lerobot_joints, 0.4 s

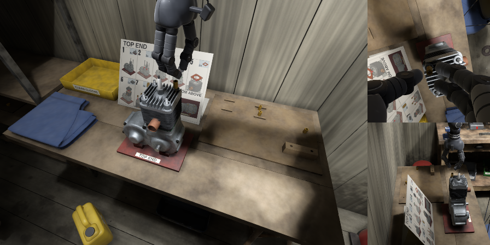R joints 140 10 -108 113 -61 42 43, 560 122 351, 0 0 -100, -89 45 1, 18, tips 0 -21 177, 15 20 178, -15 20 178. Torso joints 612. Base. Camera 133 14 607, 66 15 -74, 21 -98 0
{"j1.pos": 139.8, "j2.pos": 10.0, "j3.pos": -108.2, "j4.pos": 113.0, "j5.pos": -60.7, "j6.pos": 41.5, "j7.pos": 42.7, "grip.pos": 12, "thumb_x.pos": 0.0, "thumb_y.pos": -20.9, "thumb_z.pos": 176.7, "index_x.pos": 15.2, "index_y.pos": 19.6, "index_z.pos": 178.2, "middle_x.pos": -15.2, "middle_y.pos": 19.8, "middle_z.pos": 177.8, "t1.pos": 611.6, "forward.pos": 0.0, "left.pos": 0.0, "turn_left.pos": 0.0}

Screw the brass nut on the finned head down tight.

{"j1.pos": 139.0, "j2.pos": 9.8, "j3.pos": -109.3, "j4.pos": 114.1, "j5.pos": -58.6, "j6.pos": 39.6, "j7.pos": 30.5, "grip.pos": 12, "thumb_x.pos": 0.0, "thumb_y.pos": -20.9, "thumb_z.pos": 176.7, "index_x.pos": 15.2, "index_y.pos": 20.0, "index_z.pos": 178.1, "middle_x.pos": -15.2, "middle_y.pos": 19.9, "middle_z.pos": 177.7, "t1.pos": 611.6, "forward.pos": 0.0, "left.pos": 0.2, "turn_left.pos": 0.0}
